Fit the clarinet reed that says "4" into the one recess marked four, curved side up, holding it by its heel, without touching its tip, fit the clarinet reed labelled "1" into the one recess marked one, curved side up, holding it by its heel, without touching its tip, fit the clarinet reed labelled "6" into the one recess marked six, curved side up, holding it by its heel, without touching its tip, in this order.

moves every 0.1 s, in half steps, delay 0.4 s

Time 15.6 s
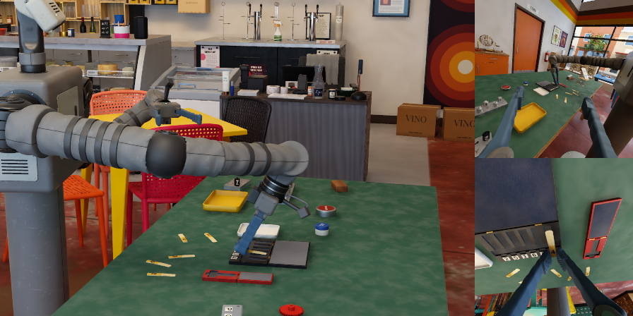C514 R503654649457590506486500401011e464581599 L455600795542507410410495457124e367632809

R500512502
R500508500
hold
hold
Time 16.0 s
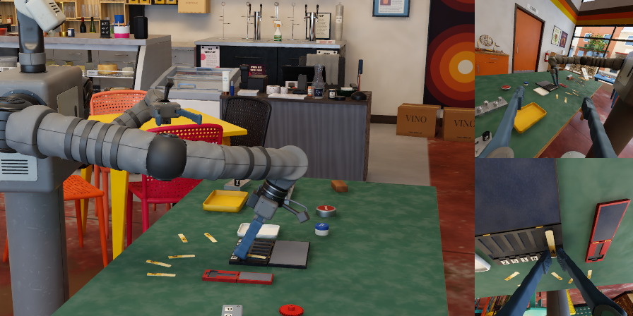C514 R503657649457590506487500401011e464582600 L455600795542507410410495457124e367632809

hold
hold
hold
hold
R500500502502500502500
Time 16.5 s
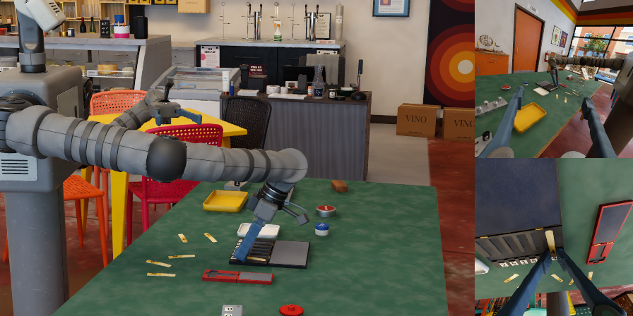C514 R503658650457590506487500401011e464583600 L455600795542507410410495457124e367632809

hold
R498500502
R498500500500502502500
hold
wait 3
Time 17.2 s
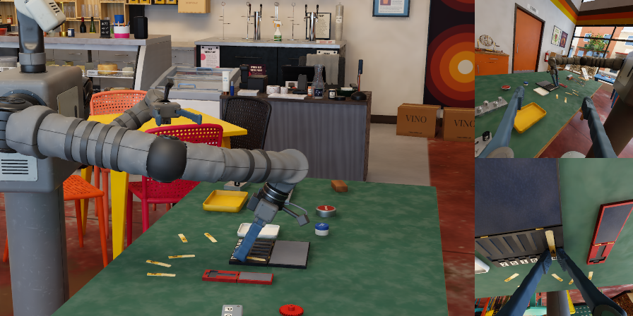C514 R503658650456589506487500401011e464583600 L455600795542507410410495457124e367632809

hold
R500500500500500500504
hold
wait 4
R500494502
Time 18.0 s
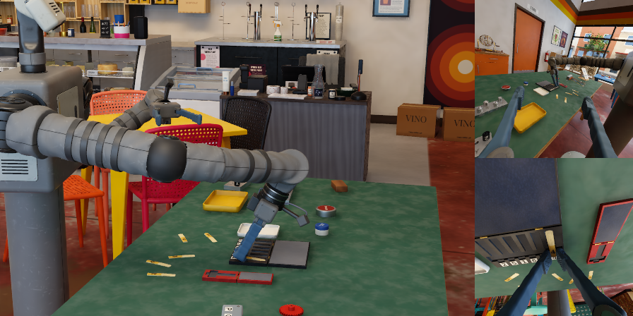C514 R503658650455589506486500401011e464583600 L455600795542507410410495457124e367632809

R497480506500502498500
R493462517499510496500
R486448534498522489500
R477452551497532485485
R471466560495540483500
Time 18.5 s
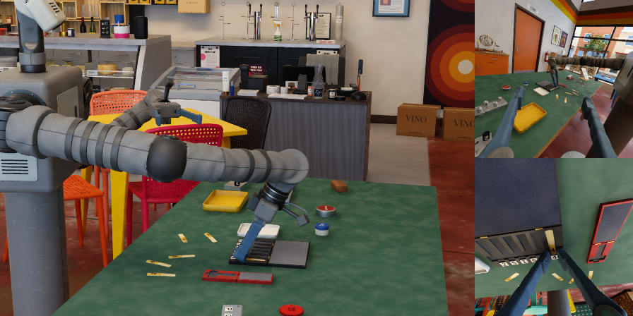C514 R503658650455589506486500401015e464583600 L455600795542507410410495457124e367632809

R470484566495544483500
R470494568493544482500
R470498568493544484500e491536494
R468500567491544484500
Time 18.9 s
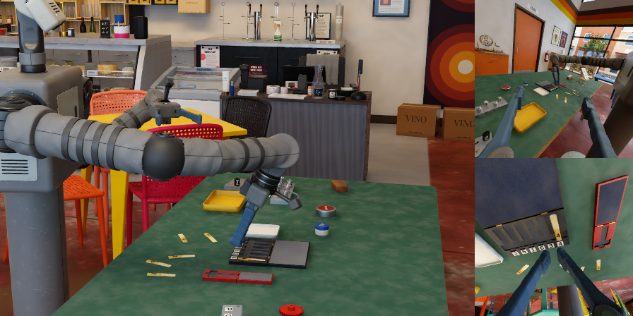C514 R500650656463592510473500404015e463581595 L455600795542507410410495457124e367632809

R470500566491544484500
R468500565489544484500
R468502565488544486500
R468504565486544487500
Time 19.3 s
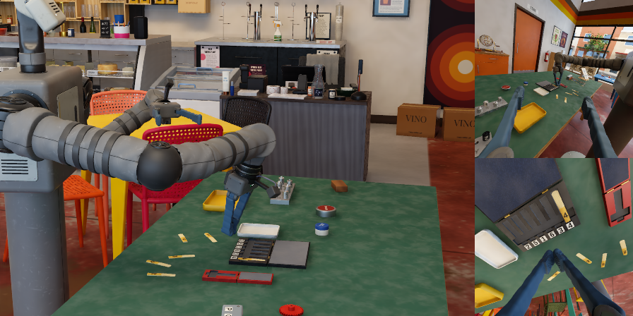C514 R495649668476596514449500414000e461585591 L455600795542507410410495458124e367632809

R470512564486544487500
R471522562486542489500
R471538558486540489500
R472550556485538491500
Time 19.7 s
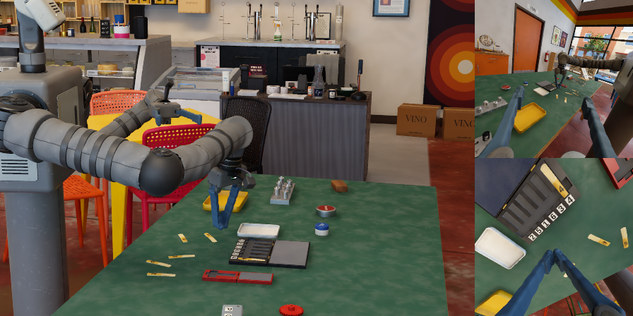C514 R489649679489599512428500430000e461589595 L455600795542507410410495458124e367632809

R478546545489530494500
R487530526492518497500
hold
hold
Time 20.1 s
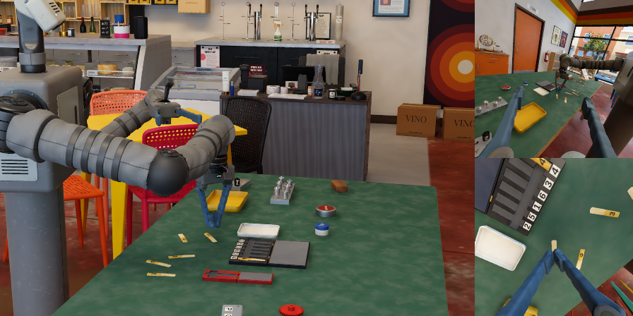C514 R485652688496600506415500448000e463592605 L455600795542507410410495458124e367632809

hold
hold
hold
hold
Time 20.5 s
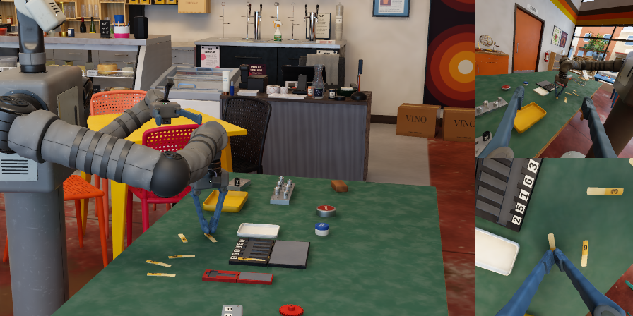C514 R482658694500600500409500460000e463595612 L455600795542507410410495458124e367632809

R500506502
R499512504500500498500
R499520504
R497522504
R490518512500490500500
R479512525500480500500
R467510535500472500500
R460510540500466502500
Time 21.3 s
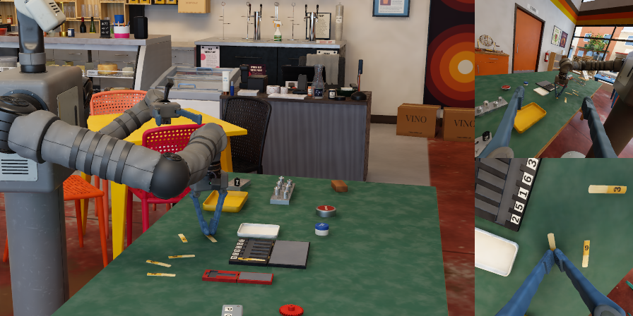C514 R482660694500600501409500459000e463596613 L455600795542507410410495457124e367632809

R456510541500464502500
R454510541500462502500
R451512538500460500500
R447510533500460500500
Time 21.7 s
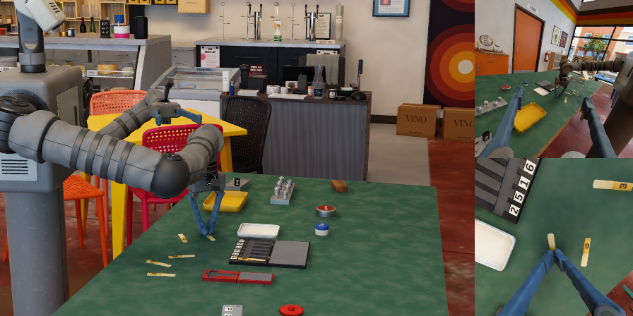C514 R480661697501600500412501452000e463596615 L455600795542507410410495458124e367632809

R444510531500460502500
R442510528500460502500
R443510524500458502500
R442510520500458502500
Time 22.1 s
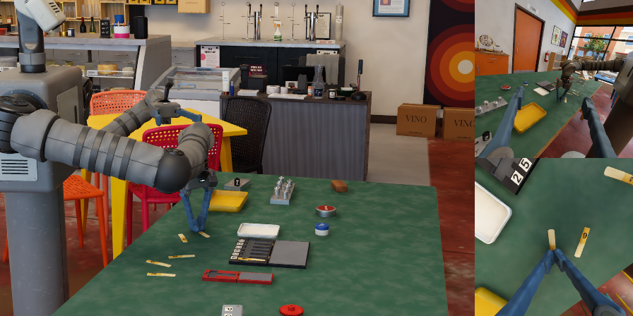C514 R473661704501600500425501434000e464595621 L455600795542507410410495458124e367632809

R440510516500458502500
R437510513500460502500e496506520
R437510509500460502500e497506518
R438510507498462502500e497506518
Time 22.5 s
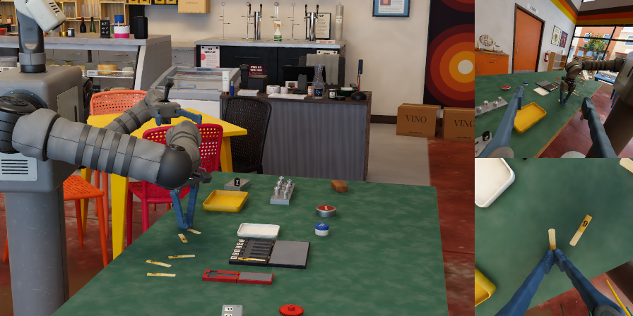C514 R464661709501600501442501418000e464594625 L455600795542507410410495458124e367632809

R440510504498464502500e497502516
R445510500498468502500
R452508497500472502500
R458508495500476502500
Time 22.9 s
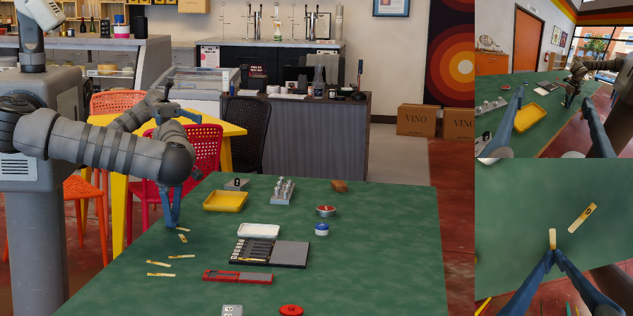C514 R454661712501600501463501407000e464594628 L455600795542507410410495458124e367632809

R470508497
hold
hold
hold
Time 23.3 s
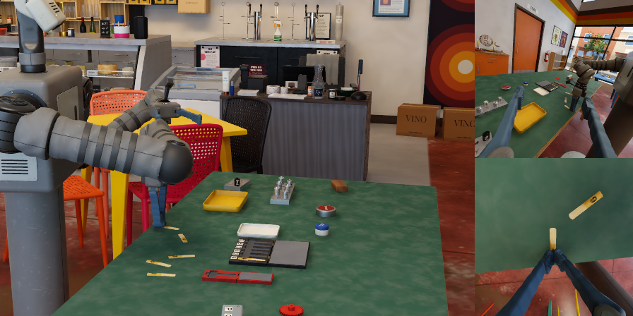C514 R445661713500600501482501402000e464593631 L455600795542507410410495458124e367632809

hold
hold
hold
hold
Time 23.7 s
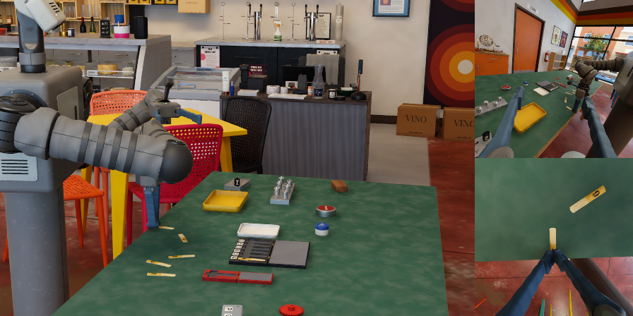C514 R442661712500600501488501401000e464593631 L455600795542507410410495457124e367632809

hold
R496500497
R498492498
R506492499498508500500
R514492499500516500500
R520496500500524500500
R521500498500524500500
R514508499500518500500
R508516499
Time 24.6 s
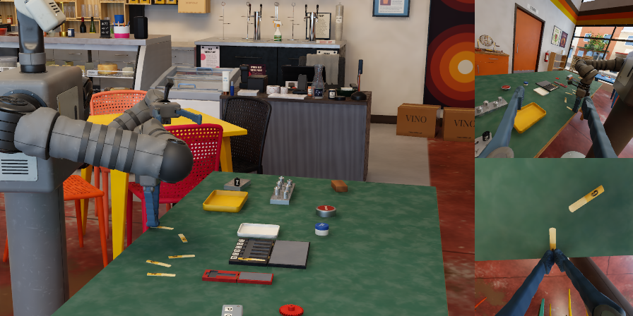C514 R442660712500600500487500401000e464592631 L455600795542507410410495457124e367632809

R502514500
hold
R491508503500498500500
R483508503
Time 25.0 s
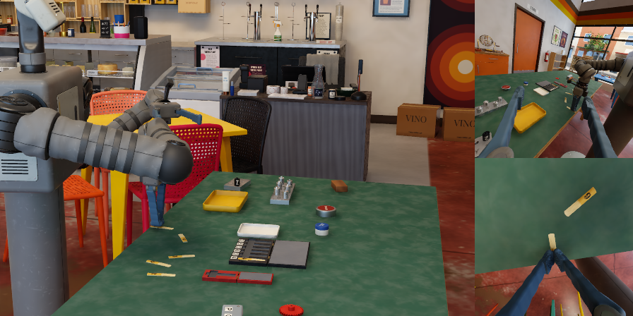C514 R445660712500600500475500403000e464593630 L455600795542507410410495457124e367632809

R477506506500496500500
R473506505
R473506505500496500500
R473506505
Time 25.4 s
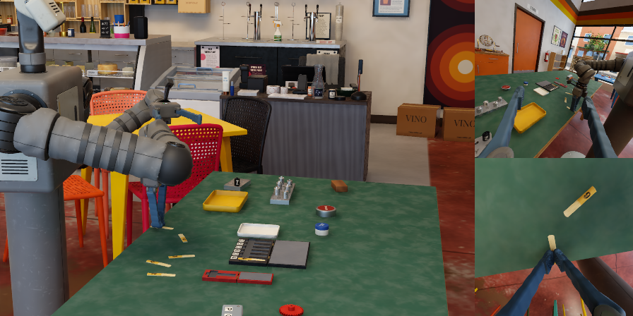C514 R445661712500600501473501404000e464594630 L455600795542507410410495457124e367632809

hold
R487504502
R496498501
R496492499500498502514
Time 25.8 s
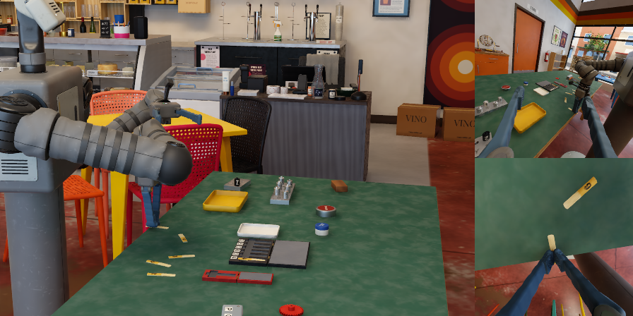C514 R441661713500600501475501403000e463594632 L455600795542507410410495457124e367632809

R496490501501498506500
R494492501504500513500
R491496503505500517500
R489498502505500519500
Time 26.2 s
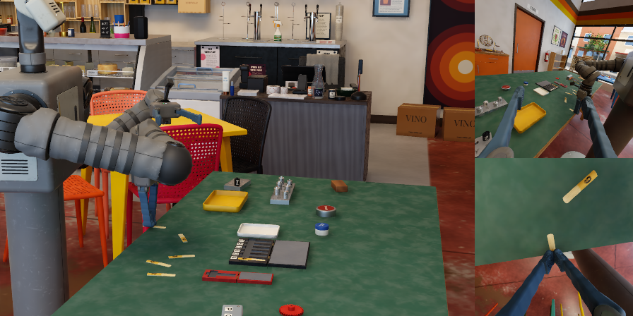C514 R439661713500600501475501403000e463594633 L455600795542507410410495457124e367632809

R487500504505500519500
R489500504505500519500
R489500502505502519500
R489500502505500519500
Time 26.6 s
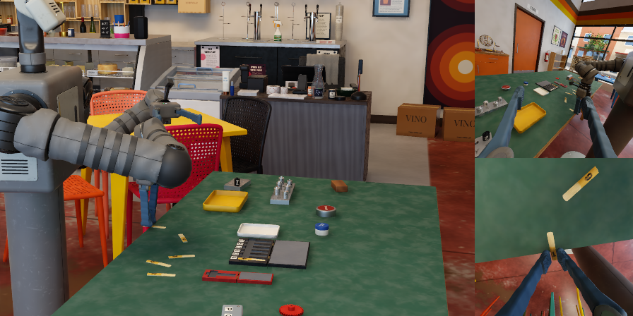C514 R438660714493600502476501403019e463596631 L455600795542507410410495457124e367632809

R489502502505500517500
R491504503503500515500
R496510501502500511500
R500512500
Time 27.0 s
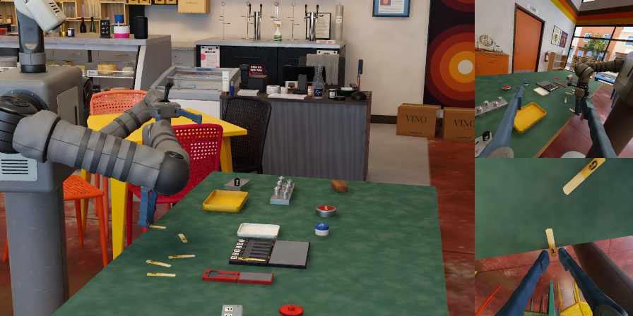C514 R436660714482598505475500403020e462599629 L455600795542507410410495457124e367632809

R502510500
hold
R500502500
hold
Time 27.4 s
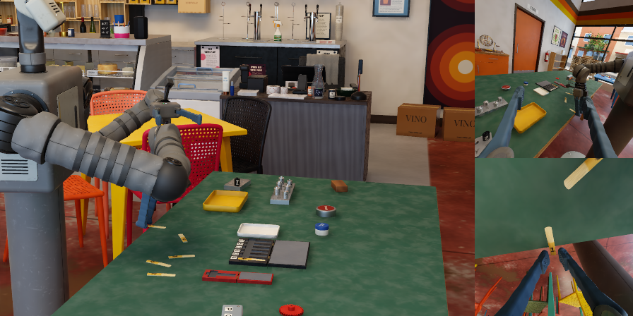C514 R435660715474596507476500403020e461602627 L455600795542507410410495457124e367632809

hold
hold
hold
R500500500500500500488
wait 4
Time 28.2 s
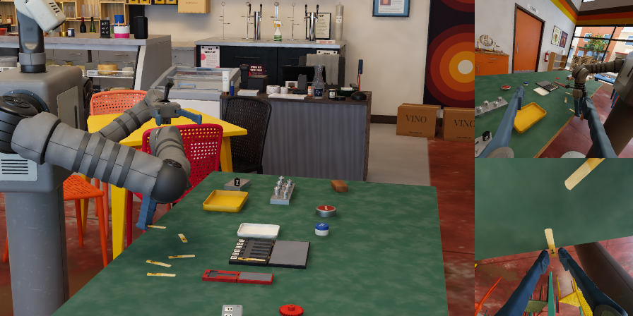C514 R435662714473596507476500403020e461603627 L455600795542507410410495457124e367632809

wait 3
R502488498
R509474494
R525458484
R544452471500500502500
R564454459499498504500
